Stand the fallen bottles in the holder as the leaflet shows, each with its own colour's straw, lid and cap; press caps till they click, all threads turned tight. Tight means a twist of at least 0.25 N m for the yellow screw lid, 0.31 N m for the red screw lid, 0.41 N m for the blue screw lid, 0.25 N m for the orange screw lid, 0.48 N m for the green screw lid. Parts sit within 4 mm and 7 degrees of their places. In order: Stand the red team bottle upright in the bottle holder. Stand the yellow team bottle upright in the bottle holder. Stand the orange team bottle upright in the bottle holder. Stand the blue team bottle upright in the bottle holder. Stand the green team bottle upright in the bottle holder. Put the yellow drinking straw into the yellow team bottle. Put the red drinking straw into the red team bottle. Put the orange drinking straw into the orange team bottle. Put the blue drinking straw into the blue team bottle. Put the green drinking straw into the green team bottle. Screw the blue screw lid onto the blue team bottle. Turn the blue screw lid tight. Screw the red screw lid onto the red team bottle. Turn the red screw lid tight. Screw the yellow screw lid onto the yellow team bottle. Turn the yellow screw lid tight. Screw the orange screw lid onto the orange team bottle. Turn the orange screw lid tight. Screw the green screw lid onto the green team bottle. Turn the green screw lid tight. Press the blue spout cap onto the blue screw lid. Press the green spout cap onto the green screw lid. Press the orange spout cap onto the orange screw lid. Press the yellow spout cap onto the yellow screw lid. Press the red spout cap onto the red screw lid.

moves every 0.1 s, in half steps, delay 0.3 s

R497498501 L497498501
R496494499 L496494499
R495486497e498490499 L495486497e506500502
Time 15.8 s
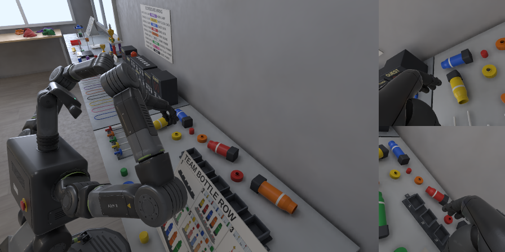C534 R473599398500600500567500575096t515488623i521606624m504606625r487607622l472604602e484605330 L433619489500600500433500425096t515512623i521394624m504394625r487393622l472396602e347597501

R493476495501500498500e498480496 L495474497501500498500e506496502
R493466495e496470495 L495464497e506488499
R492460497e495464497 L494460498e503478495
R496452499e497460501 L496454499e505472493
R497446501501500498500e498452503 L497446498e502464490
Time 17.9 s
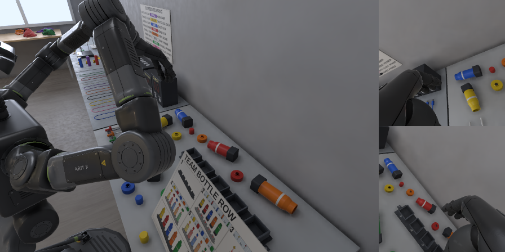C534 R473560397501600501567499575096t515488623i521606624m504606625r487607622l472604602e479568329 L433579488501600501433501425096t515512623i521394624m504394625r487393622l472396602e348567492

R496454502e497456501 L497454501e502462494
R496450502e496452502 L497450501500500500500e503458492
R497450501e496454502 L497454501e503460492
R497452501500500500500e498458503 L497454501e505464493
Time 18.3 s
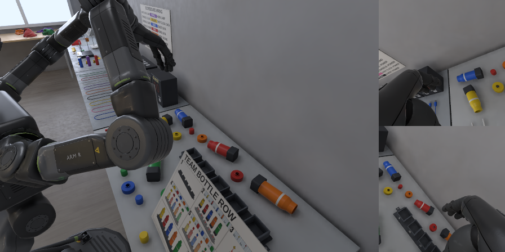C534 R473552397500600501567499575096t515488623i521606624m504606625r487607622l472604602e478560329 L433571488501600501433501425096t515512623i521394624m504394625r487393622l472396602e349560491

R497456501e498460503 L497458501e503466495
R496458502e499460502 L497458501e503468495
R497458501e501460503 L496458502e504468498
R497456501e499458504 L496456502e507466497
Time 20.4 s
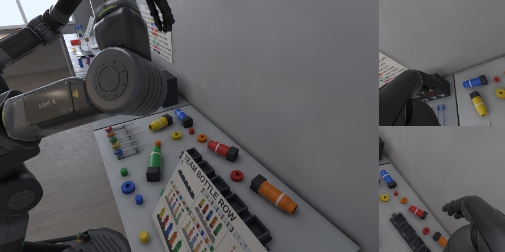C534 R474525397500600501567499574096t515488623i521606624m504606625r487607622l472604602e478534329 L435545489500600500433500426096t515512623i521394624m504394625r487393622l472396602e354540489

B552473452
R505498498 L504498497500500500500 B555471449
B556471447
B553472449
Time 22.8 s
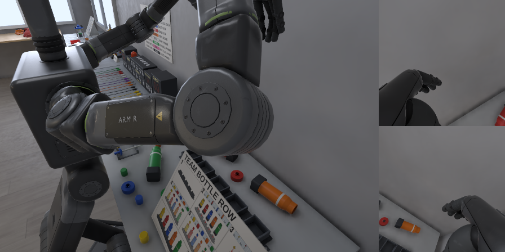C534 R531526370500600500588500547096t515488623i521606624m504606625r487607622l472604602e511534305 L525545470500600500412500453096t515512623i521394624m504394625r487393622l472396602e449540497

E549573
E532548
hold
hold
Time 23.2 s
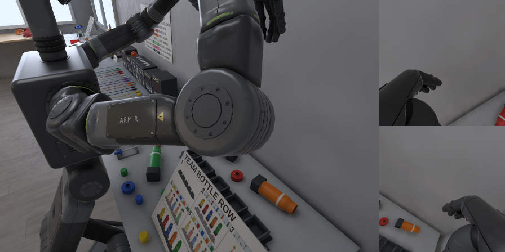C534 R531526370500600500588500547096t515488623i521606624m504606625r487607622l472604602e511534305 L525546470500600500412500453096t515512623i521394624m504394625r487393622l472396602e449540497

hold
hold
hold
hold
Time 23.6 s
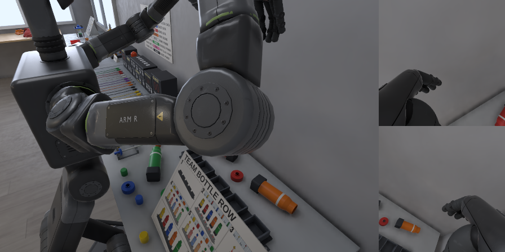C534 R531526370500600500588500547096t515488623i521606624m504606625r487607622l472604602e511534305 L525546470500600500412500453096t515512623i521394624m504394625r487393622l472396602e449540497

hold
Li499500500m500510500r500504501
Li497500500m500534493r500524499l501512505
Li495500500m501554471r501558481l504543504
Li495500500m502548457r502558455l507562480
Lm502525463r502536451l505548456
Lm501507481r501510469l502520458
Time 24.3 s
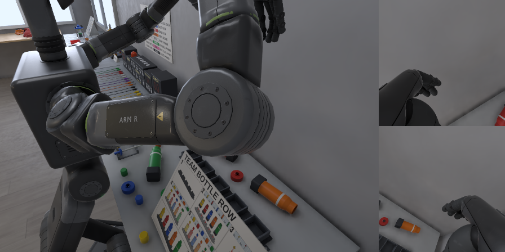C534 R531526370500600500588500547096t515488623i521606624m504606625r487607622l472604602e511534305 L525546470500600500412500453090t515512623i519394624m504419621r487411622l473404606e449540497

Lm500502493r501501490l500501477
Lm500500495r501500498l501500495
Lr500499496l501499497
hold
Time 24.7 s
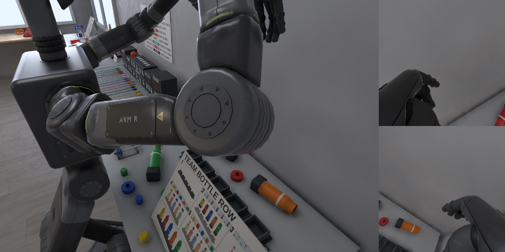C534 R531526370500600500588500547096t515488623i521606624m504606625r487607622l472604602e511534305 L525546470500600500412500453071t515512623i515395624m506456579r489461571l478462565e449540497

L497500501t500499500i500504501
L497522501501498498500t500494502i500512502e493506510
L498558499501496498500t500489501i500517501r500500499e488518518
L498594499501492498500t500485501e487538525
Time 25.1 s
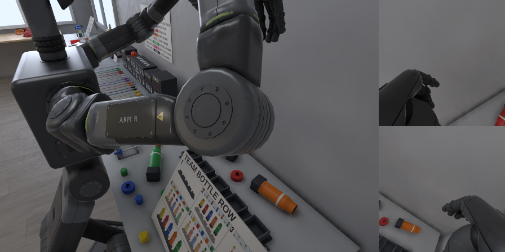C534 R531526370500600500588500547096t515488623i521606624m504606625r487607622l472604602e511534305 L525546470500600500412500453071t515512623i515395624m506456575r490460567l479461560e449540497

L500614500502490496500i500504500e492560523
L501624498503490495500t500499500i500504500e494566519
L502628496505488496500t500491500i501512500m500500498r500500498l500500498
L501626498505486496500t500497500i500501500m500501500r501500500l500501500
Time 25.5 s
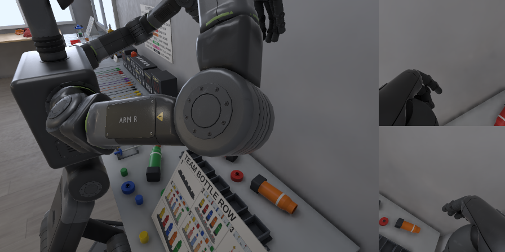C534 R531526370500600500588500547096t515488623i521606624m504606625r487607622l472604602e511534305 L526558469501600501414501450049t515498625i515412625m506456575r490460566l479461560e447544500

L501628498506486494500i500496500r500500501
L501630498504486493500m500500501r500500501l500500501
L502630496504486493500e500564496
L502630496506484494500
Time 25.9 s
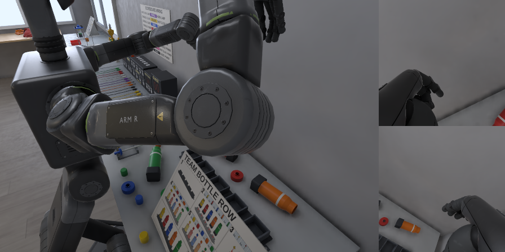C534 R531526370500600500588500547096t515488623i521606624m504606625r487607622l472604602e511534305 L527584469504600504418506443040t515492625i515417625m506457574r490460566l479461559e447557503

L502628496506484494500
L500626496506486494500
L501626498504486493500
L501628498506486494500
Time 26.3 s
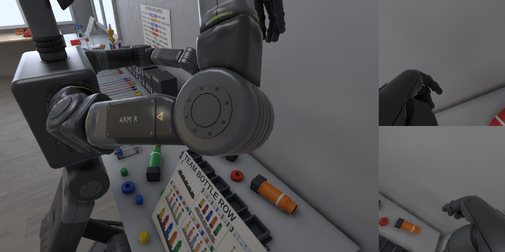C534 R531526370500600500588500547096t515488623i521606624m504606625r487607622l472604602e511534305 L528610469508599508425511435044t515494625i515413625m506456575r490460566l478461560e447570503

L501626498505486496500
L501616498503488495500
L499608497503490495500
L498588499e502540471
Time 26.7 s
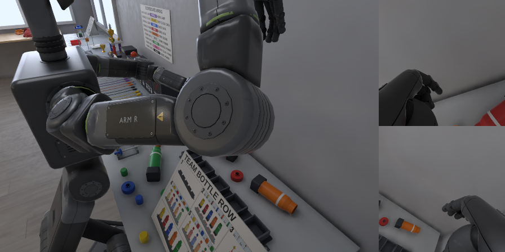C534 R531526370500600500588500547096t515488623i521606624m504606625r487607622l472604602e511534305 L529635468510599512432516428044t515494625i515413625m506456575r490460566l478461560e447585498

L498576499502496496500e503530474
L499548502
L497522501501498498500
hold
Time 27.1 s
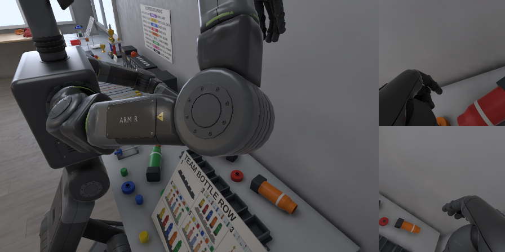C534 R531526370500600500588500547096t515488623i521606624m504606625r487607622l472604602e511534305 L529656468512598515437519425044t515494625i515413625m506456575r490460566l478461560e447596492

hold
hold
L497498501
hold
L495496502
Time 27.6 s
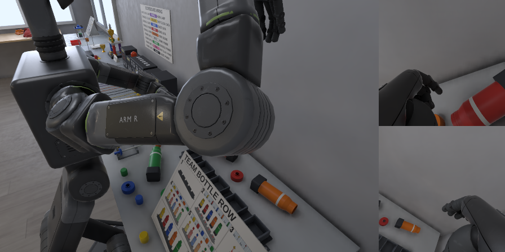C534 R531526370500600500588500547096t515488623i521606624m504606625r487607622l472604602e511534305 L529660468512598515438520424044t515494625i515413625m506456575r490460566l478461560e447599489

hold
L497496501
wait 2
L498524499i500502500
L498548499t500496500i500505500
L496560498499498502500i500505500
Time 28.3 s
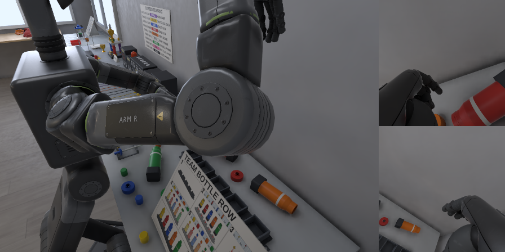C534 R531526370500600500588500547096t515488623i521606624m504606625r487607622l472604602e511534305 L529660468512598515438520424044t515494625i515413625m506456575r490460566l478461560e447599490

L500550500i500505500
L498542499t500497500i500505500
L498536499t500497500i500505500
L497522501t500497500i500505500
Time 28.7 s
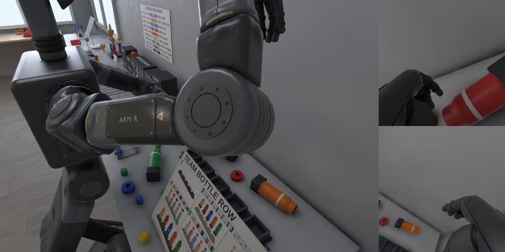C534 R531526370500600500588500547096t515488623i521606624m504606625r487607622l472604602e511534305 L529669468511598515438519424038t515491625i515418625m506456575r490460566l478461560e446602487

Lt500497500i500505500
Lt500496500i500505500
Lt500496500i500505500
Lt500495500i500505500
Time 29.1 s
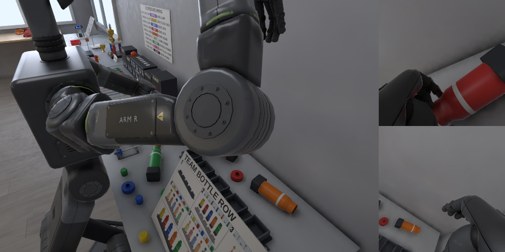C534 R531526370500600500588500547096t515488623i521606624m504606625r487607622l472604602e511534305 L529675467511598515438519424032t515487625i515424625m506456575r490460566l478461560e446606483

Lt500495500i500505500
Lt500497499i500503499
L497494501498500499500t500493499i500507499m500500498r500500498l501500499
L501480498497502501500t500488498i501512497m500500497r500500497l501500497e506486510
L506460497496504503500t501487498i502513497m500500497r500500497e510476515
L515436490495506504500t501485498i502514497m500500497r500500497l501500497e515466515
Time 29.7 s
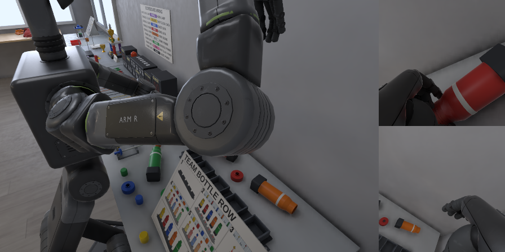C534 R531526370500600500588500547096t515488623i521606624m504606625r487607622l472604602e511534305 L529675467512598515438519424026t515483625i515428626m506456575r490460566l478461560e446606483

L519422485494508506500m500500497r500500497e516462513
L527416480494510506500i501513497m500500497r500500497l501500498e521460507
L530422478493510505500m500500497r500500497l500500498e525462500
L534430475492510507500e527464492
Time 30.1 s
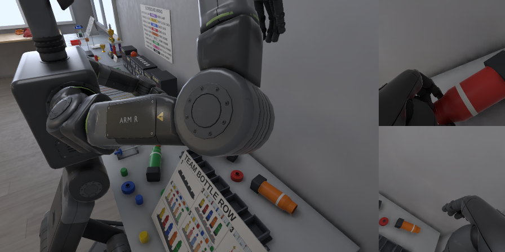C534 R531526370500600500588500547096t515488623i521606624m504606625r487607622l472604602e511534305 L531669466510599513436517425024t515483624i516430625m506456571r490460563l479461557e448602486

L536436472492510507500m500500497r500499497l500500498e531466485
L536444472493510505500e532470479
L536450472493510505500m500500497l500499498
L536458472493508505500
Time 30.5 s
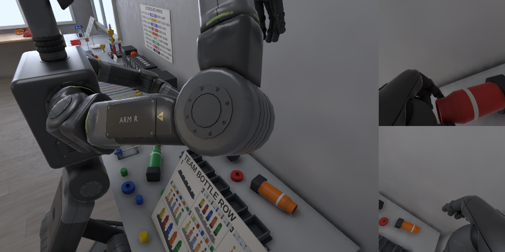C534 R531526370500600500588500547096t515488623i521606624m504606625r487607622l472604602e511534305 L537654462507599508431510428024t515482625i515430625m506456567r490460559l479461554e452594486

L534466475494508506500m500499498r499499499l500499499
L527474480495508504500
L518480487496506503500
L506490494497504501500t501487498r500498499l500499499
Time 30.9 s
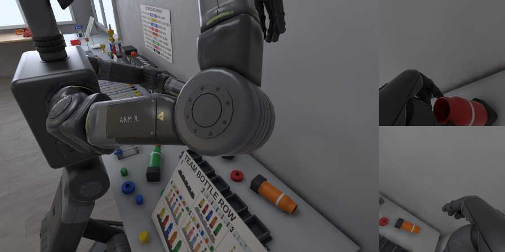C534 R531526370500600500588500547096t515488623i521606624m504606625r487607622l472604602e511533305 L544645456503600503426504433024t515482625i515430625m506456564r491460557l479460552e458589482

hold
hold
L497498501
hold
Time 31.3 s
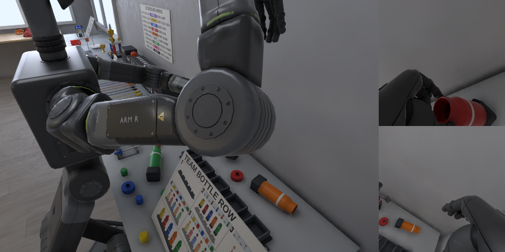C534 R531526370500600500588500547096t515488623i521606624m504606625r487607622l472604602e511533305 L549641452500600500423500436024t515482625i515429625m506455563r490458556l478459551e461587478

L496480498t501480496i503519495
L494450499t501478495i503521494
L482428488500506500500t501476494i503523493
L459430466500514500500e494470528
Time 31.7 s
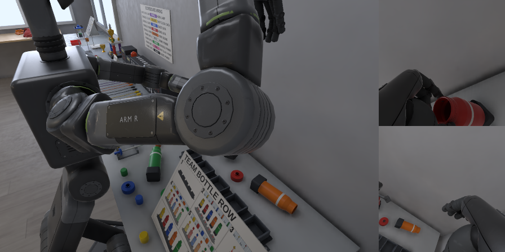C534 R531526370500600500588500547096t515488623i521606624m504606625r487607622l472604602e511533305 L549641452500600500423500436024t515482625i515430625m506455563r490457556l478458551e461587478

L436448445499522502500e487480532
L423468436499528502500e484494530
L419486431499530502500e483506523
L418498428499532502500e484512516
